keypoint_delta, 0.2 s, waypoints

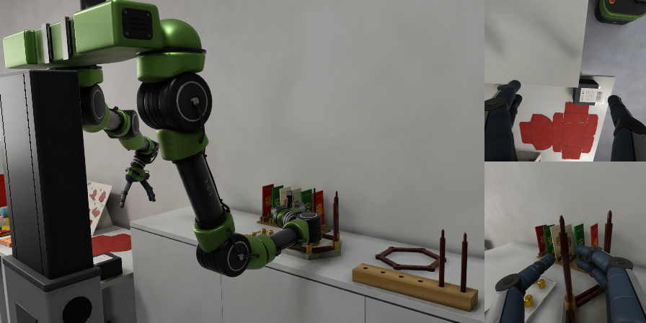R 151 381 1524, 17 -1 98, 98 0 -17, 31, tips 0 -25 145, 12 24 147, -12 24 147. L -463 424 1910, 0 100 0, -71 0 -71, 126, tips 0 75 145, 12 -74 147, -12 -74 147. Base. Camera 509, 0 14 99, 100 3 0

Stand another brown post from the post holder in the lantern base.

R505485468488496500497499503t500500500i500500500m500500500 L500500500
